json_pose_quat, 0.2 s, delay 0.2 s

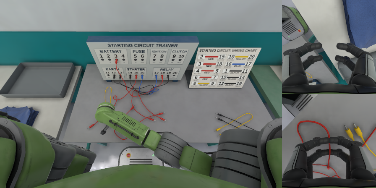R 298 151 853, 6 -4 -100, 54 84 0, 0, tips 18 -4 129, 18 5 130, -18 5 131, -18 -5 130. L 252 643 976, 6 -4 -100, 45 89 -1, 33, tips 19 25 131, 18 -24 131, -18 -24 131, -18 24 131. Base. Head 0 60. Camera 99 3 1594, 50 0 -87, 0 -100 0
{"right": {"position": [0.298, 0.151, 0.853], "rotation": [0.034, 0.282, 0.959, -0.011], "gripper": 0.000, "thumb": [0.018, -0.004, 0.129], "index": [0.018, 0.005, 0.130], "middle": [-0.018, 0.005, 0.131], "ring": [-0.018, -0.005, 0.130]}, "left": {"position": [0.252, 0.643, 0.976], "rotation": [0.036, 0.232, 0.972, -0.011], "gripper": 0.033, "thumb": [0.019, 0.025, 0.131], "index": [0.018, -0.024, 0.131], "middle": [-0.018, -0.024, 0.131], "ring": [-0.018, 0.024, 0.131]}, "base": [0.000, 0.000, 0.000], "head": [0.001, 1.047]}

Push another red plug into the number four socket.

{"right": {"position": [0.264, 0.155, 0.834], "rotation": [0.022, 0.254, 0.967, -0.007], "thumb": [0.018, 0.012, 0.116], "index": [0.018, -0.021, 0.108], "middle": [-0.018, -0.022, 0.107], "ring": [-0.018, 0.022, 0.107]}, "left": {"position": [0.252, 0.644, 0.976]}}
